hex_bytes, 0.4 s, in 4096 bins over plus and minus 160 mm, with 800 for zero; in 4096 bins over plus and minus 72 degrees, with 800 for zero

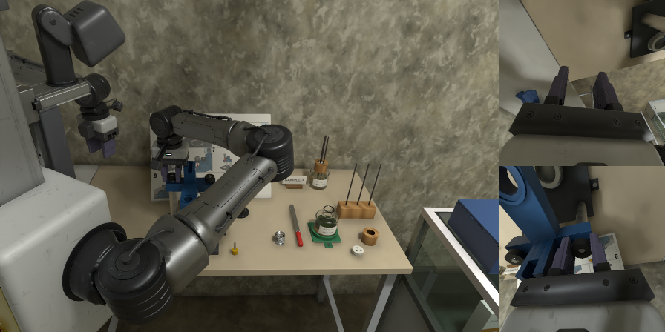R -195 577 867, 0 100 0, -100 0 -2, 27. L -388 504 875, 0 100 0, 90 0 -43, 42. Base. Camera 763, 3 52 85, 100 -6 0

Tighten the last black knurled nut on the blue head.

7FE7FB8037FE800D48FFF8008008008008008008EE800800800
